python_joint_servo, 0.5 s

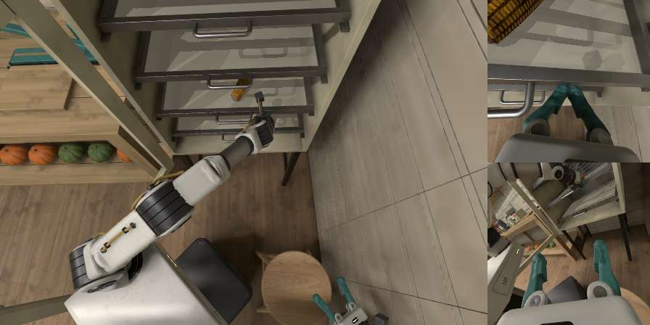R joints 55 44 14 103 -124 -92 -129, 416 -278 869, 27 95 -14, 91 -30 -29, 72. L joints -21 52 -26 70 -24 27 -117, 694 200 861, 61 40 -68, 55 -83 1, 0. Torso joints 514. Camera 334 -84 1583, 24 28 -93, 70 -71 -4
right.servo_j([0.957, 0.768, 0.249, 1.799, -2.160, -1.599, -2.256])
right.gripper.move(0.072)
left.servo_j([-0.373, 0.901, -0.449, 1.224, -0.417, 0.475, -2.041])
left.gripper.move(0.000)
torso.move(0.514)

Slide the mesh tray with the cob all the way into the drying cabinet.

right.servo_j([0.955, 0.768, 0.250, 1.799, -2.158, -1.596, -2.255])
left.servo_j([-0.315, 0.934, -0.422, 1.152, -0.407, 0.489, -2.081])
